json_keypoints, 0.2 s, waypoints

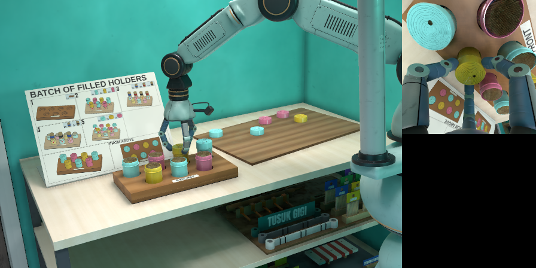R 477 421 82, -1 3 -100, -42 91 3, 44, tips 0 -27 145, 26 15 146, -27 16 146. Base. Camera -816 958 602, 86 -40 -33, -44 -90 -5
{"arm": {"points": [478.4, 418.0, 202.0, 490.2, 392.4, 81.1, 463.7, 450.2, 83.0], "thumb": [0.0, -27.4, 145.3], "index": [26.3, 15.4, 145.6], "middle": [-27.1, 16.1, 145.7]}, "base": [0.0, 0.0, 0.000]}

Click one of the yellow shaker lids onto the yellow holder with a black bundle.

{"arm": {"points": [479.3, 418.0, 203.0, 487.0, 399.2, 82.3, 466.7, 443.4, 83.9], "thumb": [0.0, -17.4, 141.8], "index": [12.3, 7.9, 140.1], "middle": [-13.1, 8.1, 140.2]}, "base": [-0.2, -0.1, 0.000]}
